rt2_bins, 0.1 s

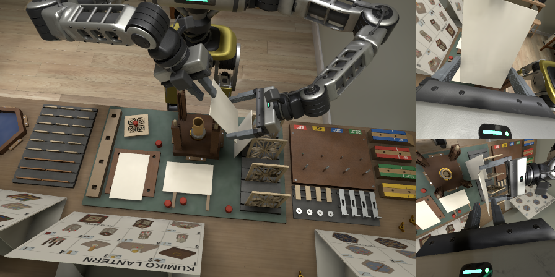R 437 57 1214, 0 50 -87, 1 87 50, 24. L 429 130 1103, 0 -87 -50, -100 0 0, 103. Base. Camera 822 78 1746, -45 -1 -89, -8 100 3

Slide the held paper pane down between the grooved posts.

0 129 131 124 128 128 128 200 128 128 128 128 128 128 42 128 128 128
